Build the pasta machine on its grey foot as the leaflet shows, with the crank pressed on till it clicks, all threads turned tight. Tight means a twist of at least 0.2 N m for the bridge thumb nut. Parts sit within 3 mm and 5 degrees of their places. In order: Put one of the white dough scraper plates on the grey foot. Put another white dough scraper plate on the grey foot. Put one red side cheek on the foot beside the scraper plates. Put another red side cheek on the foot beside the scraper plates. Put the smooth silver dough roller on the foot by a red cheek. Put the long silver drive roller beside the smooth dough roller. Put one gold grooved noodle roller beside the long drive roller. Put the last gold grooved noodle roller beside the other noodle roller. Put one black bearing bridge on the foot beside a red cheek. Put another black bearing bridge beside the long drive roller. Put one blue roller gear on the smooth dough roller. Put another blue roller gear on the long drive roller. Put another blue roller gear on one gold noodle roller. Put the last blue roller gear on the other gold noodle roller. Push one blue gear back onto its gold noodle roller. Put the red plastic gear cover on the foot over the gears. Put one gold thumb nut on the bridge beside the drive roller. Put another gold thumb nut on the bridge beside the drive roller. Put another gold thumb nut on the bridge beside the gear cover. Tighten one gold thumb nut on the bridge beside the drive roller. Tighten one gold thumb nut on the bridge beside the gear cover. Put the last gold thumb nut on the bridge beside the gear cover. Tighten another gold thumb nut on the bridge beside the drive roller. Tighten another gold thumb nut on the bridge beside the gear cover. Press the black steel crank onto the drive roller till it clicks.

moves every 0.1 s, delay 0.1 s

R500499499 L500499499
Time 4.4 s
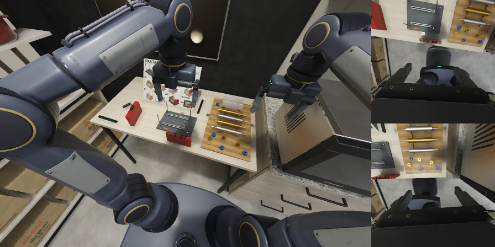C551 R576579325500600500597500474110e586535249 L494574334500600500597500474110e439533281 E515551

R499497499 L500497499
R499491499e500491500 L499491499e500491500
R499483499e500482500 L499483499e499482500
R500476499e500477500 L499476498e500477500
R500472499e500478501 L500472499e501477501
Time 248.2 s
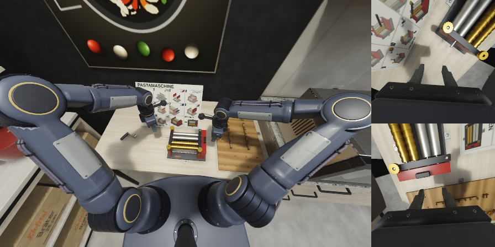C554 R546655341500600500525500597046e605563301 L451649349500600501542500409045e422543291 E497555

R539512535500519500500 L450503492500494500500
R539511535500519499500 L452502492500494500500
R540512536501519499500e508518507 L459502492500496501500
R538511535501518500500 L471501495500497501500
R539512535500518500500 L485501497
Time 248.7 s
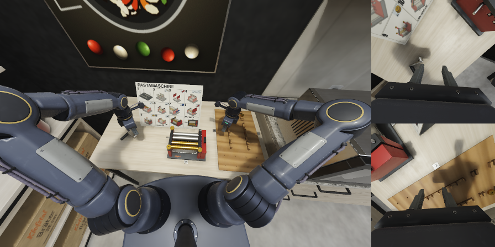C554 R567662360500600500557500582046e610571303 L427651345500600500550500413045e416543285 E497555

R539511535500519499500 L495500498
R539511535501519499500
R539511536501519500500e502524515 L500499499
R538512535501518500500e500527518
R539512536501519499500e496527520
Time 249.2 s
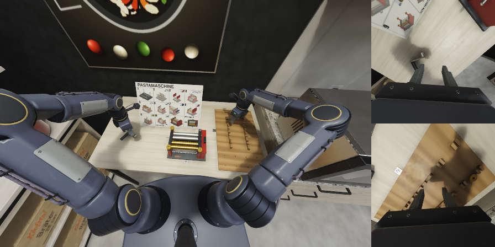C554 R585667378500600500580500561046e610580309 L425651345500600500551500414045e415543284 E497555

R539511536501519499500e493529522
R537511535501518499500
R532510529500515499500
R522506521500511500500
R512502511501506500500
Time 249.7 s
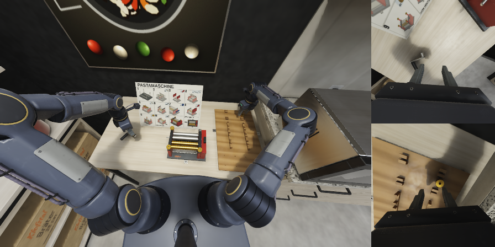C554 R605674396500600499595500532046e606595320 L425651345500600500551500414045e415543284 E497555

hold
hold
hold
R499499500
hold
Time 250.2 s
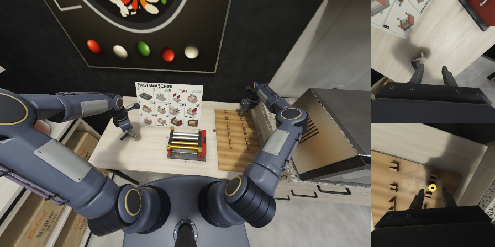C554 R609675399500600500596500527046e605598322 L425651345500600500551500414045e415543284 E497555

L499500499
L498500499
hold
hold
L500499499
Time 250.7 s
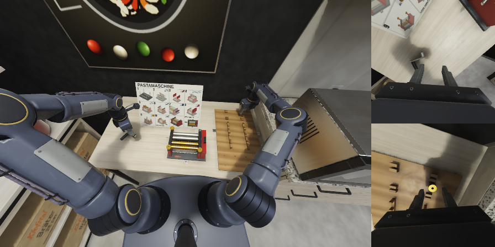C554 R609675399500600500596500527046e605598322 L424651345500600500551500414045e415543284 E497555

hold
R500504499 L502499498500498500492
R499512498 L507499496500493500500
R499518498 L512499494500488500500
R499517498 L516499492501484500500
R499512499 L518499491500482500500
L519499491500482499500
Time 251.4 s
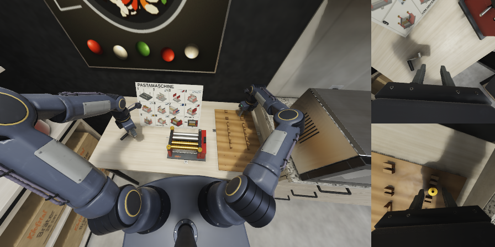C554 R608682399500600500596500527046e605602323 L430651342499600501566501425037e418541283 E497555

R500500499500500500460 L520500490500481499500
R500499499500500500460 L519500490500481500500
R499499498500500500460 L519499491500481500500
R499499499500500500460 L519499491500481500500
R500499499500501500473 L519499491500481500500
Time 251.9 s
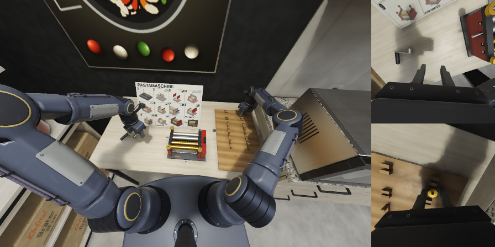C554 R608683399500600500596500527025e604602323 L440651338500600500588501453037e422539283 E497555

R499499499 L519499491500481500500
L519499491500482500500
L519499490500481499500
R499492498 L519499490500481499500
R497481497 L519499491500481500500
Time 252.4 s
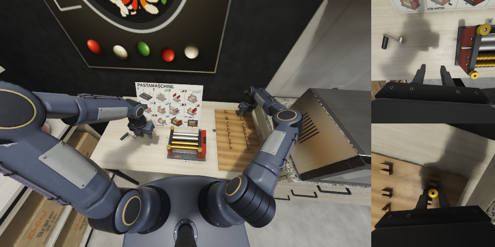C554 R608683399500600500597500526025e604602323 L450651334499600500598501482037e426537282 E497555

R489473493500496500500 L519499491500482500500
R476472486500490500500e506475488 L519499491500481500500
R465476480500485500500e507474485 L518499491500481500500
R459480476500483500500e505475486 L519500490500481500500
R456482474500482500500 L519500490500481499500
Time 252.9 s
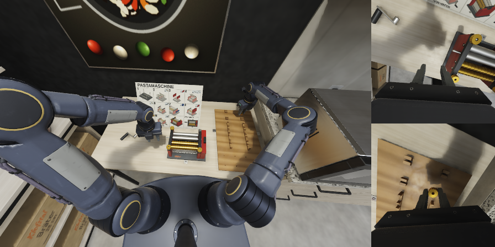C554 R597671392500600500591500541025e607588317 L461651329499600500598501521037e433536283 E497555

R457483474500482500500 L518499491500482499500
R456483475500482500500 L519499491500482500500
R456483475499482500500e496482493 L520499491500481500500
R457484475499482501500e496486495 L519499491501481500500
R456483474500482501500e495486496 L519499491500481500500
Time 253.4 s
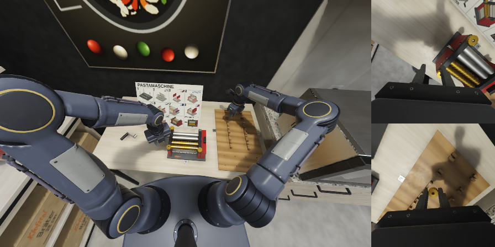C554 R574662379501600500573499569025e606577312 L472650325499600500585501553037e439534283 E497555

R456483474500482500500e493486497 L516500491500483499500
R456483474500482500500e490487500 L513499494500487499500
R455483474499482500500e489488501 L508499495500492500500
R457484475499483500500e489490503
R456484474500482500500e488491505 L500500499500499500500
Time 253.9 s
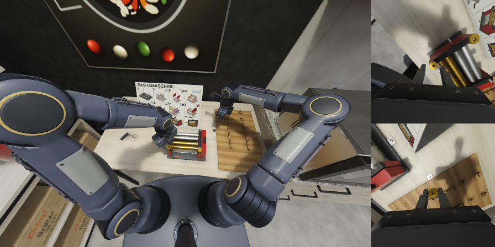C554 R551654366501600500547499588025e601569311 L479650322499600500570501571037e443534282 E497555

R456483474500482500500e487492506
R458484475500483500500
R458485476500483501500
R464491479499485501500
R475502485499490500500
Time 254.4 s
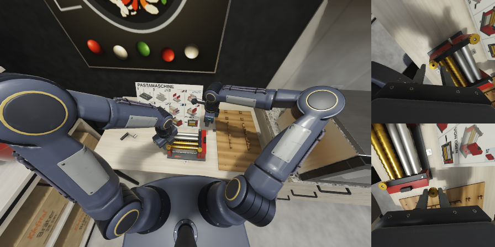C554 R529646353500600501516499599025e593566315 L479650322499600500570501572037e444534283 E497555

R486512491500494500500
R494518496e498511509
R499515498e501510507
R500508498
hold
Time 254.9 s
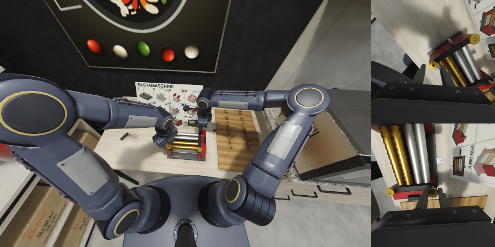C554 R524653350500600500508500600025e591569319 L479650322499600500570501572037e444534283 E497555

R500499499
hold
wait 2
R500501499
R500503500
R500505499
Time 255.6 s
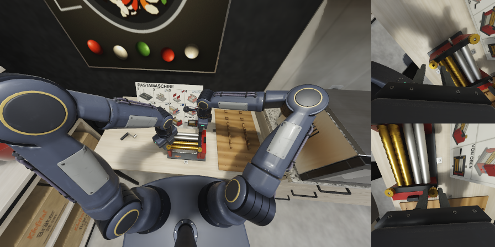C554 R524653350500600501508500600025e591569319 L479650322499600500570501572037e444534283 E497555

R500505499
R499504499
R499504499
R500505499
R500504499
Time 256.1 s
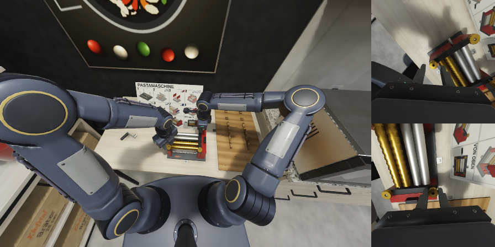C554 R524656350500600501508500600025e591571320 L479650322499600500570501572037e444534283 E497555

R500502499
hold
hold
L500506499
L500513499
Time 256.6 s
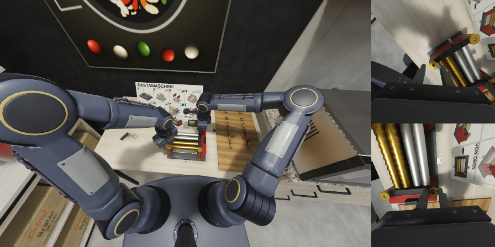C554 R524657350500600500508500600025e591571321 L479651322499600500570501572037e444534283 E497555

L500515499
L499514499
L499509499
L500503499500499500481
L500499499500500500500
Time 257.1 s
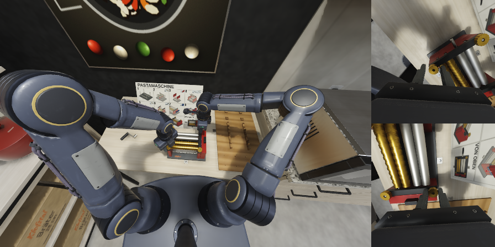C554 R524657350500600500508500600025e591571321 L479657322499600499569501572037e447536288 E497555

L500499499
hold
R500500499500502500500 L500500499501504500500
R500500499500515500500 L499500498500521500500
R501500499500529500500e496495498 L499500498500540500500
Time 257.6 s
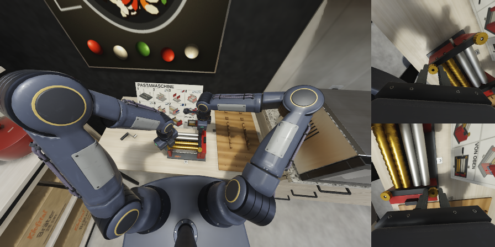C554 R524657350500600500517500599025e591570320 L479657322500600500578500563025e446536288 E497555

R501500499500536499500 L499500498500550500493
R501500499500538499500 L499500498500553500500
R501500499500538500500e494492498 L499500498499553500500
R501500499500537500500 L499500498500553501500
R501500499500537500500 L498500498500553501500
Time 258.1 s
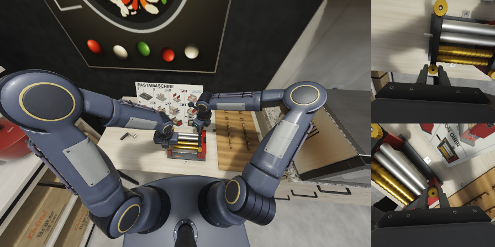C554 R524657350500600500574500567025e588566319 L479657322500600501597500474025e439538291 E497555

R501500499500537500500e494493498 L498500498500552501500
R501500499500538499500 L498500498499553501504
R501500499500538499500 L499500499500553500504
R501500499500538500500 L499500499500553500500
R501500499500537500500e494494498 L499500499500552500500e485510508
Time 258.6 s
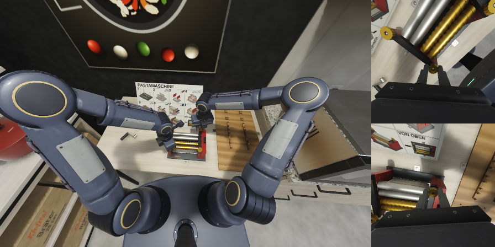C554 R524657350500600500600500505025e584561317 L479657322500600500534500406023e433541295 E497555

R501500499500537500500 L499500499500552501500
R501500499500538500500 L499500498500553501500
R501500499500538500500 L499500498500553500500
R501499499500538500500e493495498 L499500498500553500500
R501499499500538500500 L499500498500552500500
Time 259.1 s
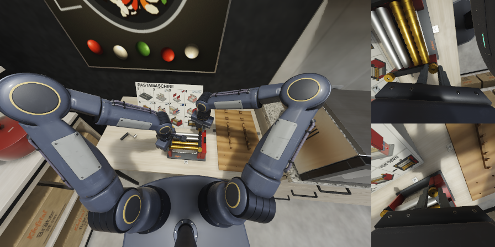C554 R524657350500600500585500447025e581557315 L479657322501600500450500413023e427545297 E497555

R501499499500537500500 L499500498500551500500
R501499499500538500500 L499500498500553501500
R501500499500538500510 L499500498500553501512
R501500499500537499500e493496499 L499500497500552500500
R501499499500531499500 L499500497500544500500
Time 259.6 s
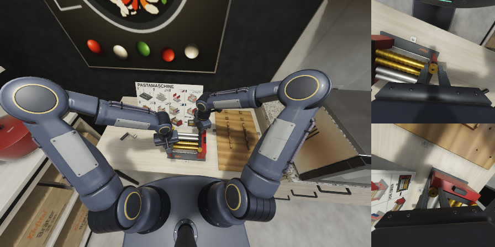C554 R524657350500600500526500404025e576553313 L479657322500600500400500500032e420551302 E497555

R501499499500499500500 L500500499500509500500
R500500499500465500500 L500500500500470500500
R500500499500447500500e511512507 L500499499500450500500
R499499499500444500500 L501499498500446500500
R500499499500443500500 L501499499500446500500
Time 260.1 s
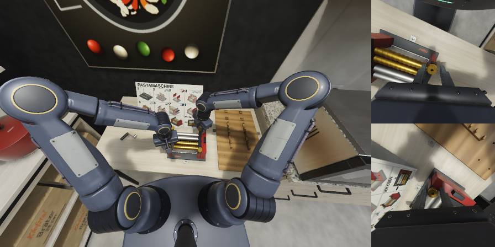C554 R524657350500600500565500424035e578555314 L479657322500600500405500467035e421549301 E497555

R500500499500444500500e511513507 L500500499500448500500e510493496
R500500499500443500500 L500499500500446500500
R500499499500444500500e511514507 L500499499500447500500
R500499499500444500500 L500499499500447500500
R500500499500445500500 L500500499500448500500
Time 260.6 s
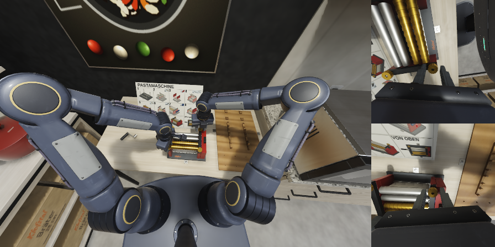C554 R524657350500600500596500526035e586563318 L479657322500600500483500401035e429544297 E497555

R500500499500443500500e509515506 L500500499500446500500
R500499499500443500500 L499499499500447500500
R500499499501444500500e509516506 L500499499500447500500
R499499499501444500500 L500499499500447500500
R500500499500444500500 L500500499500447500500
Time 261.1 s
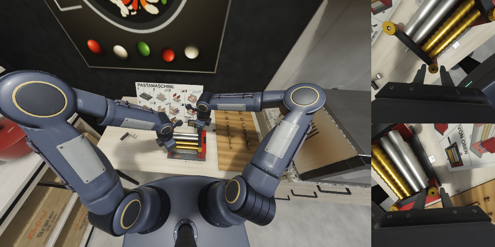C554 R524657350500600500525500597035e591570320 L479657322500600500574500432035e436540293 E497555

R500500499500444500500e507516505 L499500499500447500500
R500500499500444500500 L500499499500447500500
R499499499501444500500e506516505 L500499499500447500500
R499499499501445500500 L500499499500448500500
R499500499500443500484e505516505 L500500499500447500483
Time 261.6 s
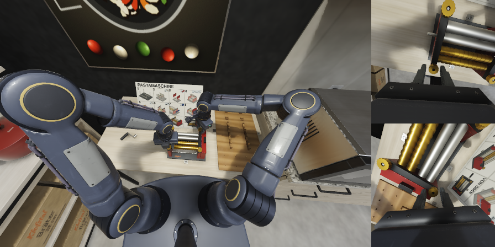C554 R524657350499600500430499571035e594577322 L479657322500600500597500523035e443537289 E497555

R500500499500443500500 L500500499500447500500
R500500499500447500500e504514504 L499500499500450500500
R500499499501466500500 L499499499500468500500
L500499499500488500500
hold
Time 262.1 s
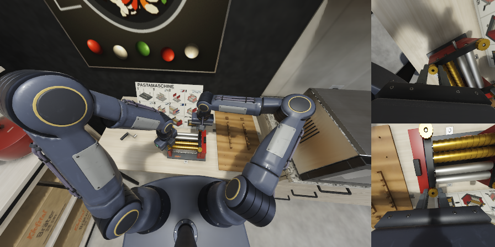C554 R524657350499600500400499508024e596582323 L479657322500600499561501579023e448535287 E497555

R500499498500500500494
L499499498500500500494
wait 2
R500499498500524500500e498496500 L500499498500522500500
R500499498500547500500 L500499498500544500500
R500499499500556500500e495487497 L499500498500553500500
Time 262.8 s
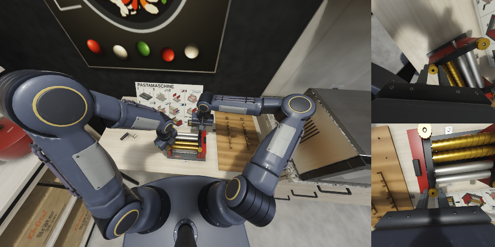C554 R524657350499600500405499530023e595580323 L479657322500600500576500565023e446536288 E497555

R500499499500556500500 L499500497500554500500
R500499499500557500500 L499500497500555500500
R500499499500557500500e493487497 L499500497500555500500
R500499499500557500500 L499500497499555500500
R500499499500556500500 L498500497499553500500
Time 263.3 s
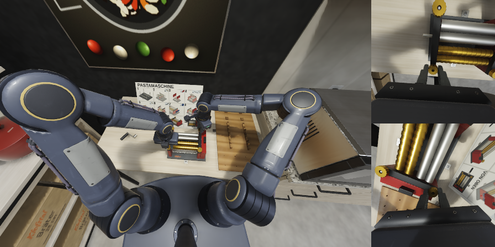C554 R524657350500600501477499597023e592573321 L479657322500600501596500472023e438539292 E497555

R500499499500556500500e492488497 L498500497500554501500
R500499499500557500500 L498500497500555501500e484509509
R500499499500556500500 L498500497499554501500
R500499499500556500500 L497500498499554501500
R500500500500556500500e491488496 L497500498500554501500
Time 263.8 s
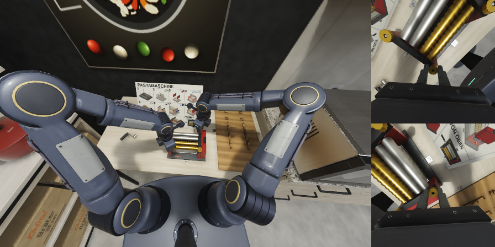C554 R524657350500600500573499569023e587565318 L480657322500600500530500405023e431542296 E497555

R500500500500556500500 L497500498500553501500
R500500500500556500500 L497500498500554501500
R500500500500556500500e491489496 L497500498500554501500
R501500500500556500500 L497500499500554501500
R501500500500556500500 L497500499500554501500
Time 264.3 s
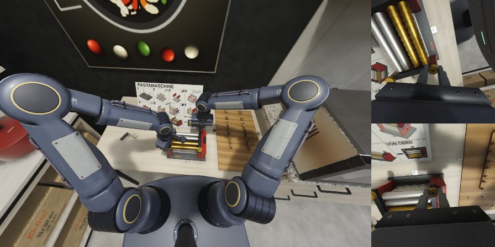C554 R524657350500600500599500483023e583560317 L480657322501600500446501416023e426546299 E497555

R501500500500557500500e490490495 L497500499500555501500
R501500500500556500512 L498500499500554501512
R501500500500556500500 L498500499500553501500
R501500499500550499500e490492496 L498500499500547500500
R501500499500511499500 L498500499500511500500
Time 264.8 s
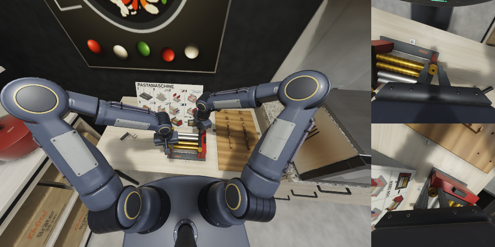C554 R524657350499600499526500404024e576553313 L480657322501600500400501507023e419552303 E497555

R500499499500468500500 L499500499500471501500
R501499499500448500500e512510506 L500499499500451501500
R501499499501444500500 L501499499500447500500
R500500499500442500500 L500499500501446500500
R499500499500443500500e512514507 L500499499501447500500
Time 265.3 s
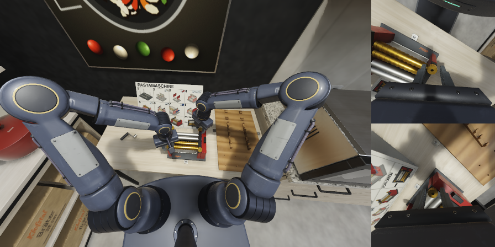C554 R524657350500600500579500438035e581557315 L479657322500600500414500450035e424547300 E497555

R499500499500444500500 L500500499500447500500
R500499499500443500500 L500500499500446500500
R500499499500443500500e511514506 L500499500500446500500e510494496
R500499499500443500500 L500499499500446500500
R500500499500443500500e511515506 L500499499500446500500
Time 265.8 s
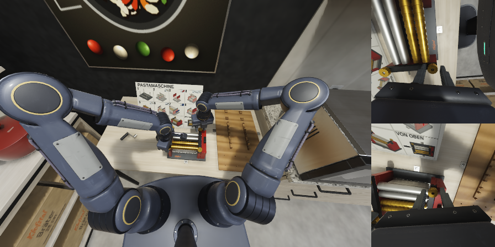C554 R524657350500600500593500537035e587564318 L479657322500600500494500400035e430543296 E497555

R500500499500444500500 L500499499500447500500
R500500499501443500500e508516506 L500500499500446500500
R500499499501443500500 L500500499500446500500
R500499499500444500500e508515505 L500499499500447500500
R499499499500443500500 L500499499500446500500
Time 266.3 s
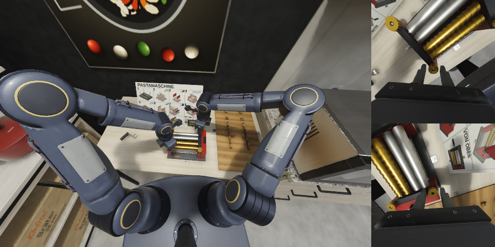C554 R524657350500600500516500599035e592572321 L479658322500600500579500439035e437539293 E497555

R500500499500443500500e507516505 L499499499500446500500
R500500499501443500500 L500499499500447500500
R500500499501443500500e506516505 L500500499500447500500
R499499499500443500483 L500500499500446500483
R500499499500444500500e504516505 L499500499500446500500
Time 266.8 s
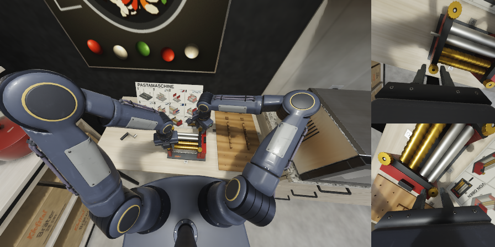C554 R524657350499600500430499571035e595578323 L479657322500600500597500523035e442537290 E497555

R500499499500451500500 L499499499500454500500
R499500499500490500500 L500499498500491500500
R499500499501531500500e497494499 L500500499500530500500
R500500499501552499500 L499500498500549500500
R500500499500557500500 L499500498500554500500
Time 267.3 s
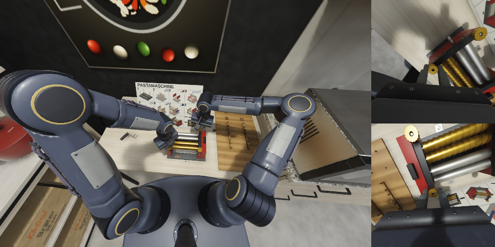C554 R524657350499600501412499548025e595580323 L479658322500600500587500549023e444537289 E497555

R500500499500558500492e493487497 L498500498500555500494
R500500499500558500500 L499500498500555500500
R500500499500557500500 L498500498500555500500
R500500499500555500500e493488497 L498500498500554500500
R500500499500557500500 L498500498500555500500
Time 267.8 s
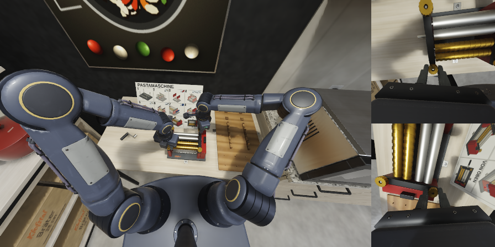C554 R524657350500600501498499600025e591572321 L479657322500600500589500454023e437539293 E497555

R500500499500556500500 L498500498500553500500
R500500499500556500500e491488497 L498500498500553500500
R500500499500558500500 L498500498500555501500
R500500499499557500500 L498500498500554501500e485510509
R500500499499556500500 L498500498500553500500
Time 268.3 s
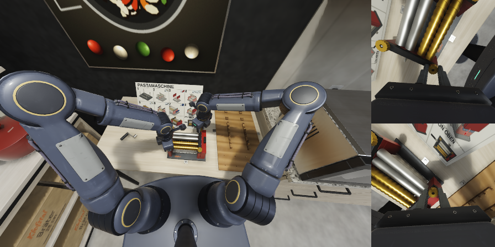C554 R524657350500600501579500561025e588566319 L479658322500600500520500402023e431542296 E497555

R500500499500557500500e490489496 L498500498500554500500
R500500500500557500500 L498500498500554501500
R501500500500557500500 L498500498500554501500
R501500499500556499500e490490496 L498500498500553500500
R501500499500556499500 L498500498500554500500
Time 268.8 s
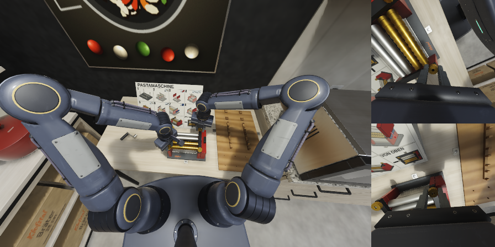C554 R524657350500600499588500453025e581558316 L479657322500600500423500436023e423548300 E497555

R501500499500555499510 L498501498500553500512
R501500499500556499500e488490496 L498501498500553501500
R501500499500554499500 L498501498500551501500
R501500499500533500500 L498501498500532500500
R501500499500512500500 L499500499500512500500
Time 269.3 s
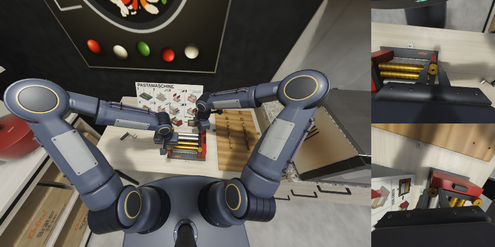C554 R524657350500600499517500401025e576553313 L479658322500600500401500517026e419553303 E497555

hold
L501499499
hold
hold
hold
hold
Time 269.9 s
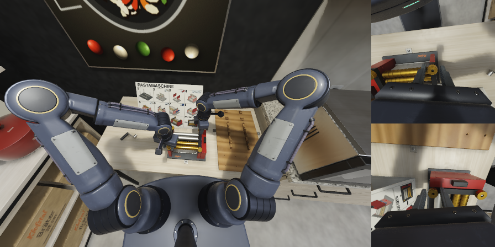C554 R524658350499600499506499400035e576553313 L479658322500600500404500527035e418553304 E497555

R500499499500477500500 L500500499500478500500
R500499499500454500500e510510506 L500500499500456500500
R500500499501444500500 L500499499500447500500
R500500499501444500500e512513507 L500499500500447500500
R500499499500443500500 L500499499500446500500
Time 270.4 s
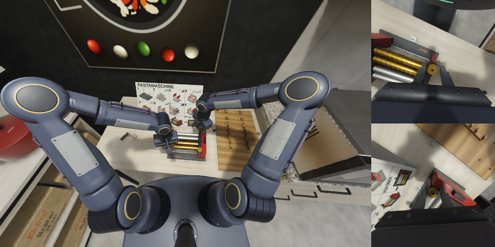C554 R524658350500600500565500424035e579555315 L479658322500600500405500468035e421550302 E497555

R500499499500444500500 L500499499500446500500
R500499499500443500500e511514506 L500500499500446500500
R500500499500443500500 L500500499500447500500
R501500500500443500500 L500499499500447500500
R500499499501443500500e510514506 L500499499500446501500
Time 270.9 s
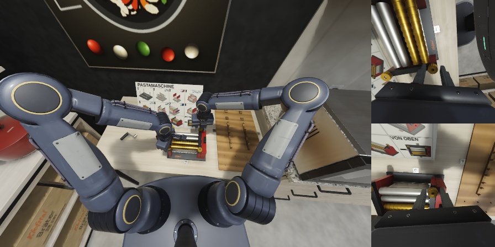C554 R524657350500600500596500527035e586563318 L479658322501600500484500401035e429544297 E497555

R499499499501444500500 L500499499500447501500
R500500499500445500500 L500499499500448500500e510495496
R500500499500445500500 L500500499501447500500
R500500499500444500500e508516506 L499500499500447500500
R500499499500443500500 L500499499500446500500
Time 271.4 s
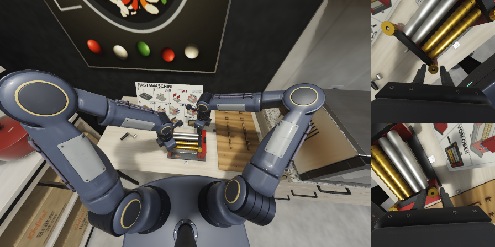C554 R524658350500600500526500597035e591571320 L479658322500600500573500432035e435540294 E497555

R500499499501443500500e508516505 L500499499500447500500
R499499499501444500500 L500500499500448500500
R499500499500443500500e506516505 L500500499500446500500
R500500499500444500500 L499499499500446500500
R500500499501445500484e506515504 L500499499501448500483
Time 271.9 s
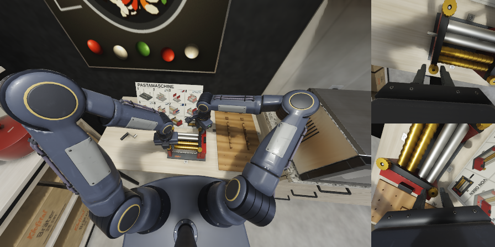C554 R524657350499600500438500578035e594577322 L479658322500600500599500514035e441538291 E497555

R499499499501443500500 L500499499501447500500
R500499499500450500500e504514504 L500500499500453500500
R500499499500489500500 L499500499500490500500
R500500499500532500500 L499500499500530500500
R500500499500553499500e495487497 L499500498500550500500
